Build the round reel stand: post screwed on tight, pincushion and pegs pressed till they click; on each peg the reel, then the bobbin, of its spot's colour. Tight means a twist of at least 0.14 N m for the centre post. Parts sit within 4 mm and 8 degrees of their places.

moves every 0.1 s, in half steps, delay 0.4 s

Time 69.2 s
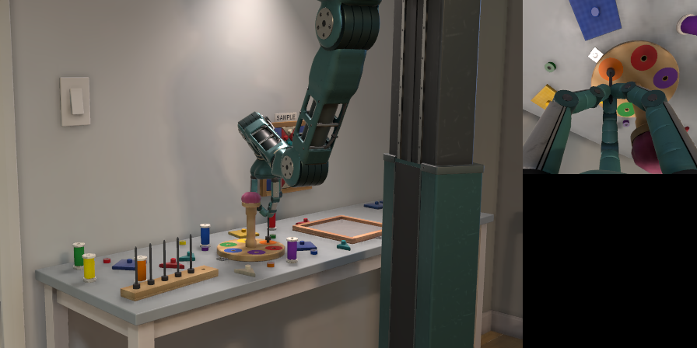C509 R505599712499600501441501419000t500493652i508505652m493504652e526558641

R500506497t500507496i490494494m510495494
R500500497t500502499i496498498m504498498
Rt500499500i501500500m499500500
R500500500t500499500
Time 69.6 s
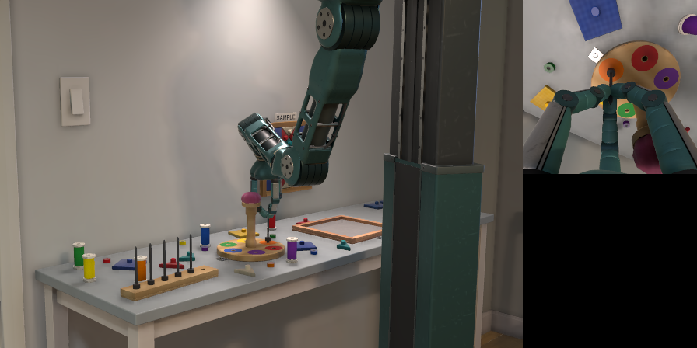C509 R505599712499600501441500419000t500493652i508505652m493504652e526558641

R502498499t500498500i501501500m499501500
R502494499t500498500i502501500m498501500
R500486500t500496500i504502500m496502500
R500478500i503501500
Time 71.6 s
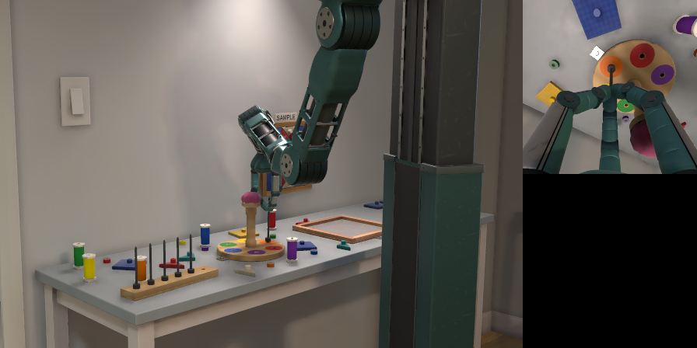C509 R506595712500600501441501419000t500495652i507504652m496502652e525557642

R502520496t500512494i484491490m515491490
R502512496t500504498i494497497m505497497
R500504497t500499500i501500500m499500500
R500502497t500499500
R500500497t500498500i501501500m499501500
R500488497500498500500t500498500i502501500m498501500
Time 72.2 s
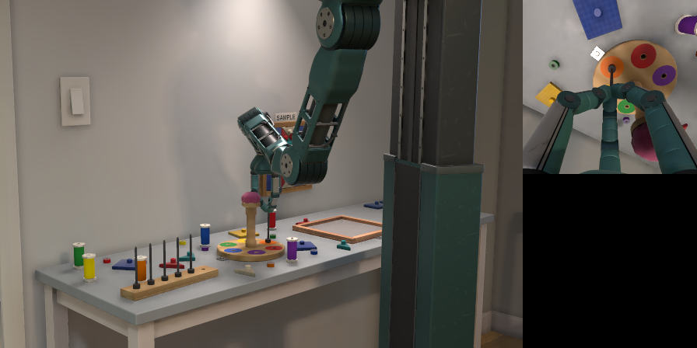C509 R505595712500600501441501419000t500495652i507504652m496502652e525557642

R500472497500494500500m499501499
R499452498500482500500t500493500i506503500m493504500
R497442492500472500500t500493500i504503500m493504500
R493440483500466500500t500494500
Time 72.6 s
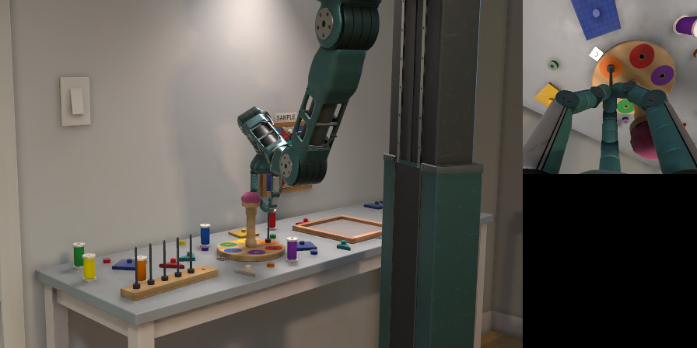C509 R506595712500600500441500419000t500492652i509505652m494504653e525557642

R486444473500464500500
R482452464498462501500
R476460456498462501500
R472468447499462498500
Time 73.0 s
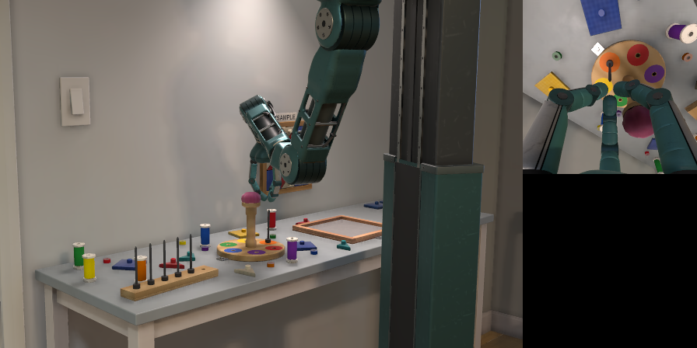C509 R505584711500600500454500411013t500486652i514508652m488507652e525557643

R467476440499462498500
R462486433498462501500
R459492429498462501500
R455500424500462500500
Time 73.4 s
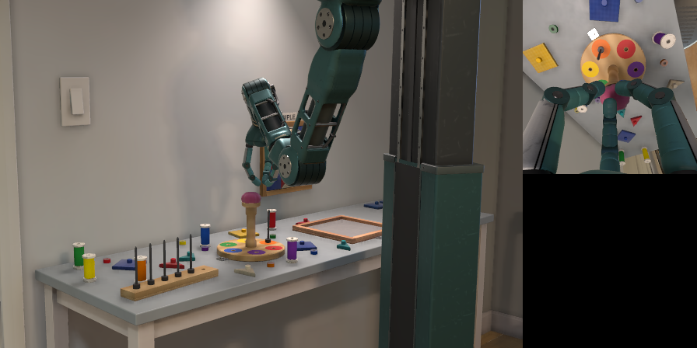C509 R500574702500600500481500402015t500484652i514508652m487508652e524558640

R453506420500462500500
R451512417498462501500
R451518417498462501500
R448524417498462501500
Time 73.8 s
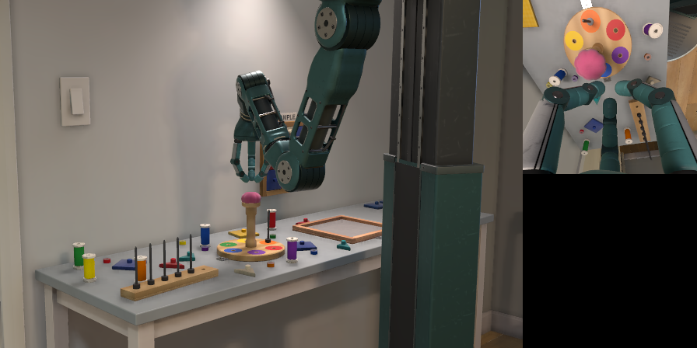C509 R493571689500600500507500400015t500484652i514508652m486508652e523560634

R449526418498462501500
R449530418498462501500
R450532420498464501500
R451536424498464501500
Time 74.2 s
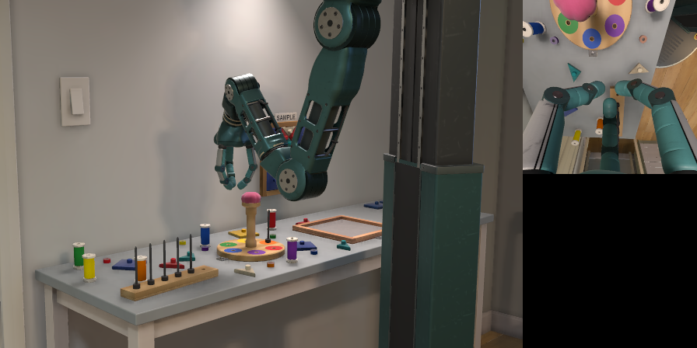C509 R482574670500600501538501408015t500484652i514508652m486508652e524564622

R453538430498464501500
R461536442500466500500
R469530456500472500500
R479524471498482501500
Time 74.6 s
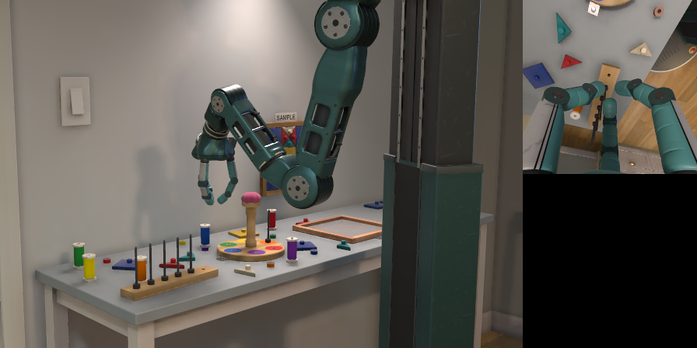C509 R470581652500600500562500422015t500484652i514508652m486508652e527565614

R489518481498490501500
R496510491498494501500
hold
R498500501
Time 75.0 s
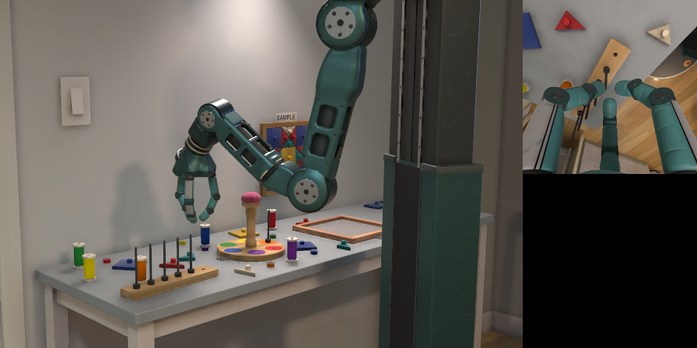C509 R462588640501600501579500438015t500484652i514508652m486508652e529566611

hold
R500502500
R500512500
R498522501
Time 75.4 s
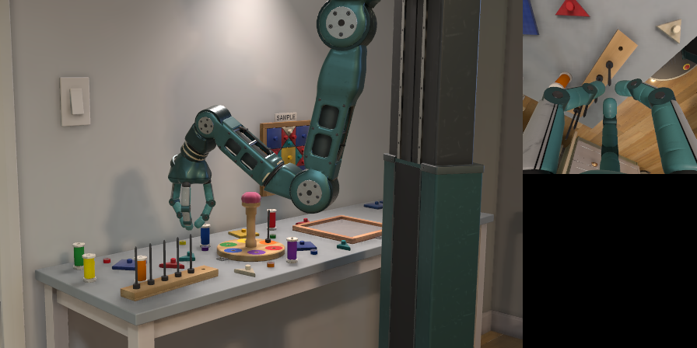C509 R461590638500600500581500442015t500484652i514508652m486508652e530566611

R498532501
R501536502
R501532502
R500522500t500503500i498499500m502499500
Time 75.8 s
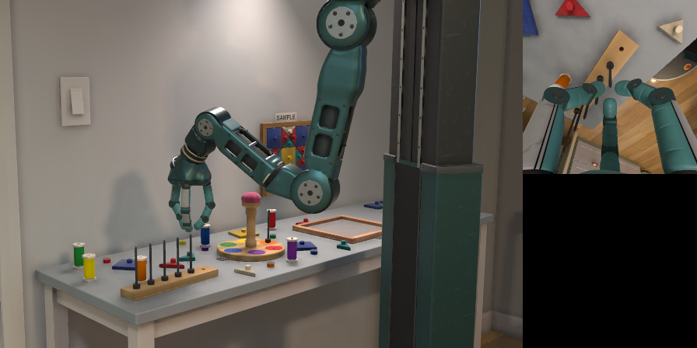C509 R461592639500600500581500441015t500484652i514508652m486508652e531566611

R500512500t500505500i496498500m504498500
R500506500i496497500
Rt500505500i495497500m504498500
Rt500505500i495497500m504498500
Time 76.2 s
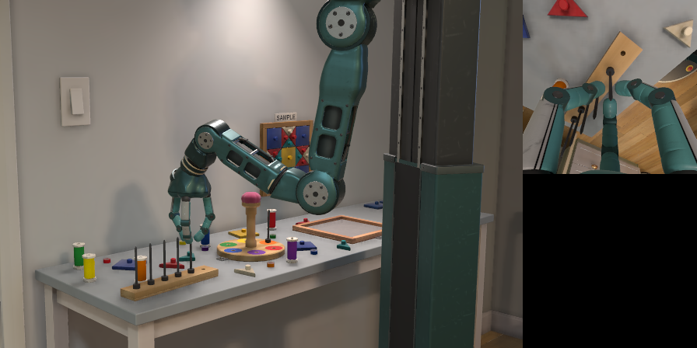C509 R461599639500600500581500441015t500485652i514508652m487508652e533566610

Rt500505500i495497500m504498500
Rt500501500i499499500m501499500
Rt500504498i494496496m506496496
Rt500508495i489493492m511493492
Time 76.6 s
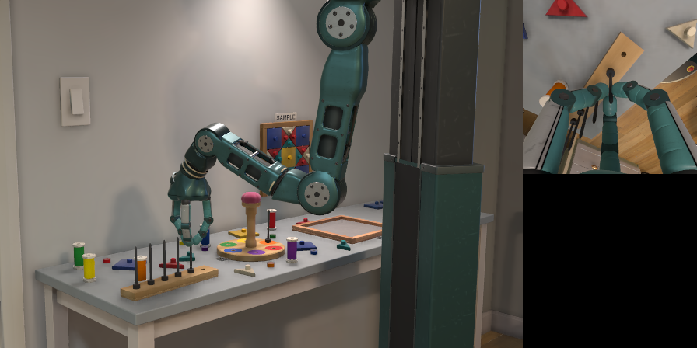C509 R461600639500600500581500441004t500491653i509505653m491505653e534567610

R500498500t500511493i485492490m514492490
R500490500t500510494m513492492
R500480500
R504472509500504500500t500509495
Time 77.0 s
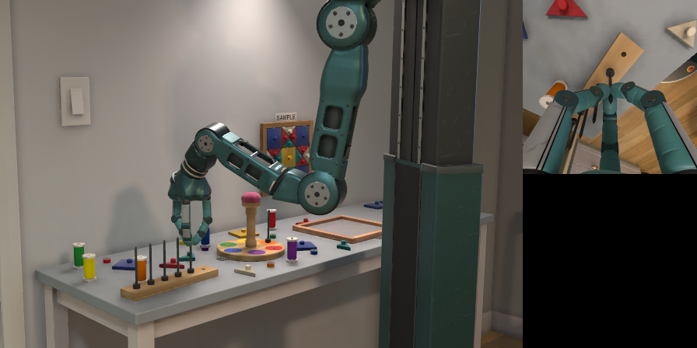C509 R461600639500600500581500441001t500492652i508504653m492505652e534567610

R507468524500510500500
R513468550500518500500
R516466574500524500500
R516470592500528500500
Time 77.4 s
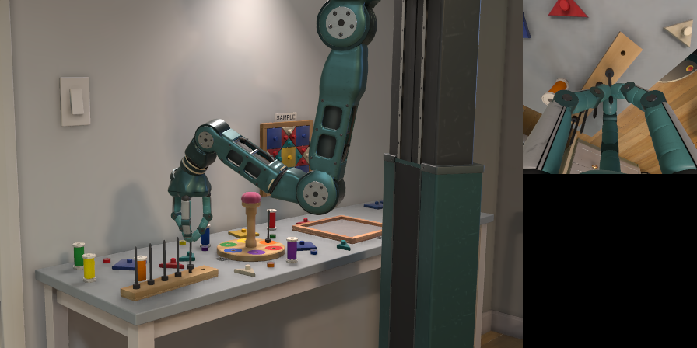C509 R461596640500600500580500441000t500493652i507504652m492504652e532566610

R515472600502530499500
R517478603502530499500
R516482604502530499500
R517486606500530500500
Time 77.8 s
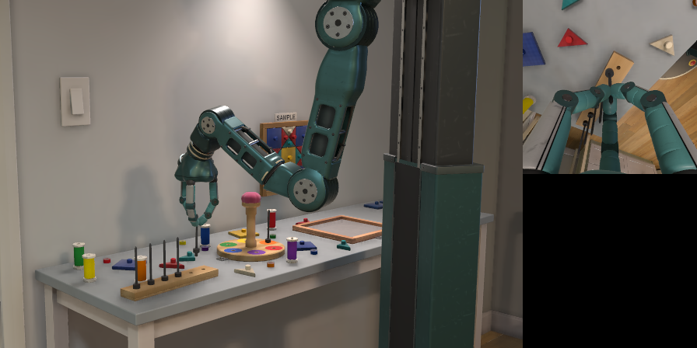C509 R464589654499600499569500428000t500493652i507504652m492504652e527565615

R518488605500530500500
R521492605502530499500
R524496603503530500500
R530500601503530500500
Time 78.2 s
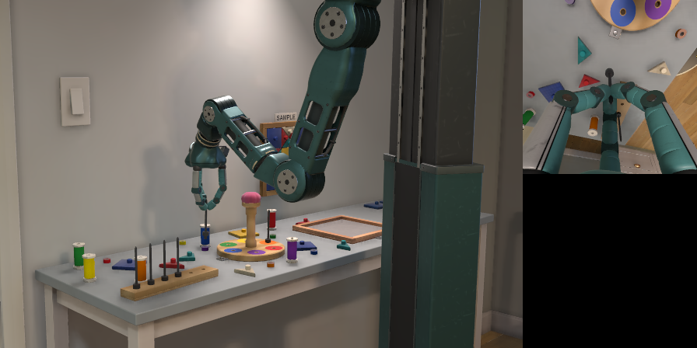C509 R468585677500600499551499414000t500493652i507504652m492504652e521562626

R538506598502530499500
R548516588500530500500
R556526575501528502500
R559534549503522500500
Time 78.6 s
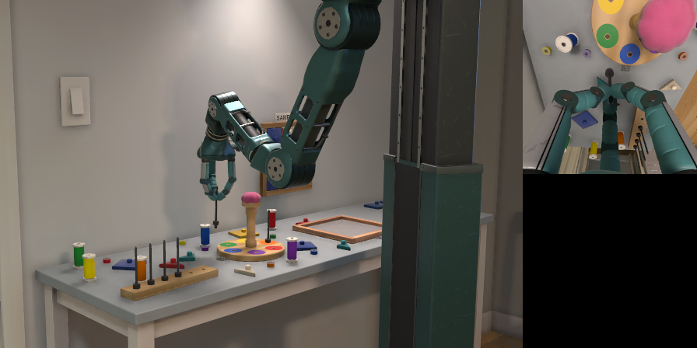C509 R474584700500600499530500405000t500493652i507504652m492504652e517556638

R553538523502514499500
R535534504502508499500
R516526498
R506514498
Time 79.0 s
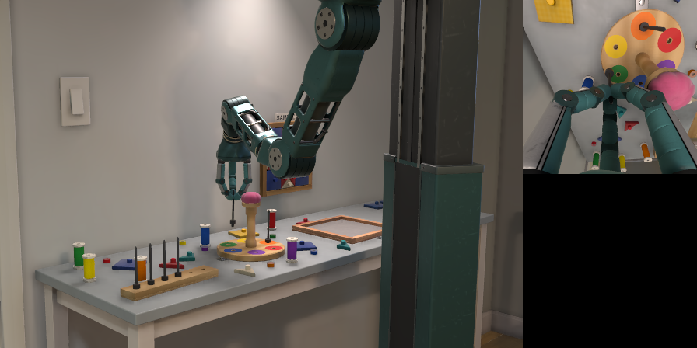C509 R485589716499600499511499401000t500493652i507504652m492504652e520554646

R502504499
hold
hold
R499504498497500500500
